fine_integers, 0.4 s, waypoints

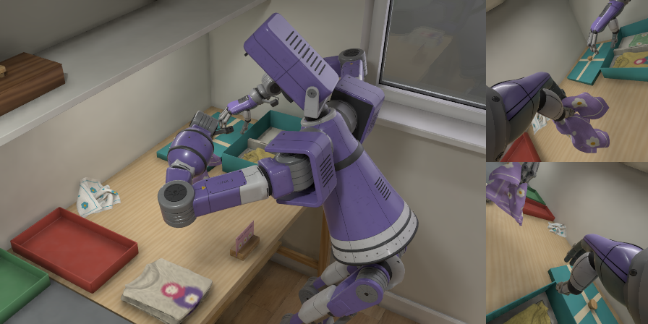R 491 -224 191, 16 13 -98, 76 62 21, 48, tips 15 15 124, 21 78 125, 4 78 126, -12 79 121. L 457 64 250, 7 -5 -100, -79 61 -9, 0, tips 16 -39 125, 22 -52 126, 8 -49 126, -13 -47 122. Base. Camera -444 1368 1281, 41 -73 -55, -87 -49 0
49063,-22368,19145,13062,27406,2878,4801,1461,1519,12415,2066,7813,12527,369,7827,12556,-1246,7862,12149,45710,6446,24967,-13634,27840,-1224,0,1627,-3918,12489,2152,-5161,12601,816,-4941,12619,-1287,-4662,12165,0,0,0

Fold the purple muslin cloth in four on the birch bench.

49059,-22364,19149,13061,27405,2874,4822,1476,1501,12489,2146,7830,12597,371,7833,12552,-1244,7881,12152,44278,6368,23516,-12463,28487,-1005,0,1912,-7346,10666,1872,-2928,11497,470,-3738,11944,-1285,-4744,12164,-6,0,1
